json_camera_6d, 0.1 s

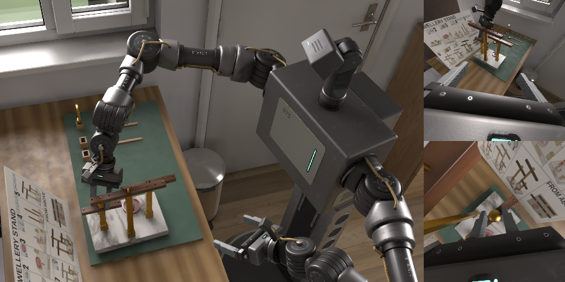R -335 187 1532, -14 90 41, -98 -17 3, 33. L 56 235 1315, -73 -17 66, 66 -43 61, 110. Base. Camera 1503, 9 -64 -76
{"right": {"position": [-0.335, 0.187, 1.532], "rotation": [-0.096, 0.402, -0.911, -0.985, -0.172, 0.028], "gripper": 0.033}, "left": {"position": [0.056, 0.235, 1.315], "rotation": [-0.183, -0.885, -0.429, 0.658, -0.434, 0.615], "gripper": 0.110}, "base": [0.000, 0.000, 0.000]}

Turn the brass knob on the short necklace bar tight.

{"right": {"position": [-0.335, 0.187, 1.531], "rotation": [0.278, 0.407, -0.870, -0.960, 0.147, -0.238], "gripper": 0.033}, "left": {"position": [0.056, 0.236, 1.315], "rotation": [-0.183, -0.884, -0.429, 0.658, -0.434, 0.615], "gripper": 0.110}, "base": [0.000, 0.000, 0.000]}
